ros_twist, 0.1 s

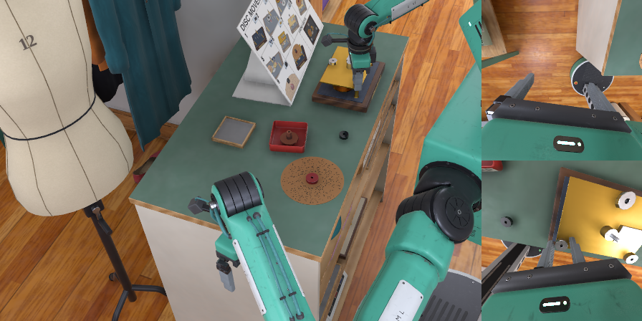R 482 -252 87, -1 0 -100, 57 -82 0, 31. L 348 488 224, 0 0 -100, 0 -100 0, 110. Base. Camera -75 965 1209, 44 -52 -73, -82 -57 -9

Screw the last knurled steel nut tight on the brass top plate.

right_twist: {linear: {x: 0.000, y: 0.000, z: 0.000}, angular: {x: 0.00, y: 0.00, z: 0.00}}
right_gripper: {position: 0.031}
left_twist: {linear: {x: 0.000, y: 0.000, z: 0.000}, angular: {x: 0.00, y: 0.00, z: 0.00}}
left_gripper: {position: 0.110}
cmd_vel: {linear: {x: 0.000, y: 0.000}, angular: {z: 0.00}}
